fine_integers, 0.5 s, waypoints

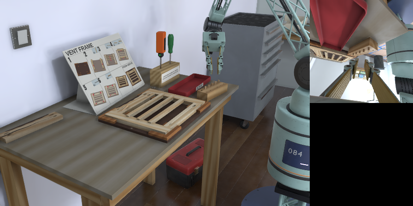R -32 -476 115, 77 41 -48, -47 88 0, 26. Camera 1458 133 627, -77 -50 -40, -54 84 -1
-3160,-47570,11467,-4997,20275,3016,2615

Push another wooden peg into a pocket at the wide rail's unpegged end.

-5619,-46243,8967,-5189,19543,3331,2615
